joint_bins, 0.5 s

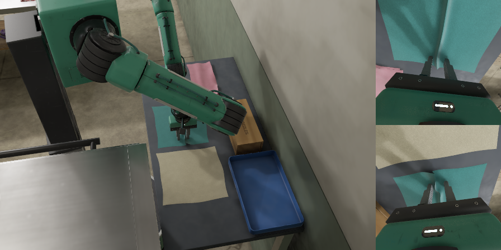R joints 59 24 -124 101 -135 56 20, 358 -106 873, 0 1 -100, -98 18 0, 29. L joints 63 20 -126 96 51 -53 -3, 391 80 873, 0 1 -100, -98 19 0, 30. Torso joints 941. Base. Camera 25 -1081 2126, 23 62 -75, 94 -35 0

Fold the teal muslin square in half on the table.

128 128 128 129 128 128 128 44 128 128 128 128 128 128 128 44 128 128 128 128
